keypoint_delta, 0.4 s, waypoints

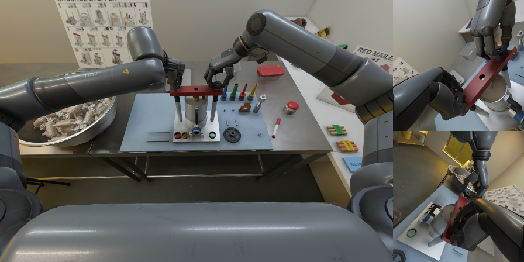R 86 381 451, 0 100 -1, -100 0 5, 28, tips 17 26 123, 26 70 125, 6 70 124, -13 41 57. L -82 381 448, 1 100 0, -25 0 -97, 27, tips 18 -24 124, 25 -66 125, 6 -69 124, -13 -42 57. Base. Head 0 58. Camera 651, 0 85 52, 100 0 0

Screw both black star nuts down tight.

R500499501480500483521501515t502515496i499490498m500491497r500501499 L499499501488501521510501476t500483496i499508498m500508497r500501500 B500500500
